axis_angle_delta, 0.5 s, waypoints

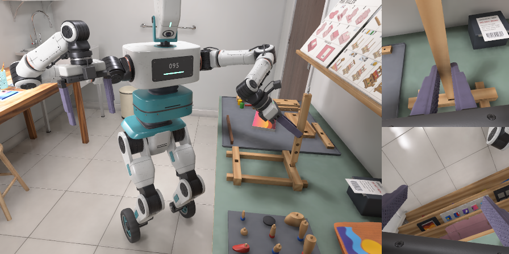R 313 -394 1024, 14 3 -99, -26 97 0, 128. L 620 268 933, 50 62 -60, 78 -63 1, 20. Base. Camera 1152 -564 1379, -75 49 -44, 54 84 3

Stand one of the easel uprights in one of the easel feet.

right position: 0.0 0.0 0.0
left position: 0.0 0.0 -0.4; rotation: -0.22 0.01 -0.98 0.9; gripper: 0.0
base: 0.0 0.0 0.0
